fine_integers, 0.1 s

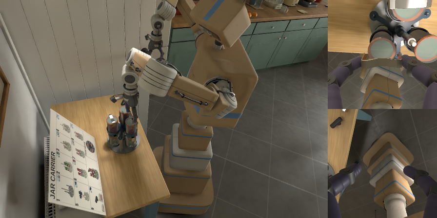R 296 -201 286, 0 0 -100, -75 -66 0, 64, tips 0 -41 146, 0 40 147. L 376 186 232, 0 0 -100, 50 -87 0, 53, tips 0 34 145, 0 -35 146. Base. Camera 272 860 955, -5 -71 -70, -99 -3 10
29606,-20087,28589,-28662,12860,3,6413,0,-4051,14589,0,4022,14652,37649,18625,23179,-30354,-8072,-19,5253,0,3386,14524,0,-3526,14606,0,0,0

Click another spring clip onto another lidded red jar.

29615,-20092,28585,-28658,12860,13,6408,0,-4109,14591,0,4014,14655,37772,18600,22760,-30372,-8076,-10,3798,0,49,13344,0,1291,12510,6,-8,-1
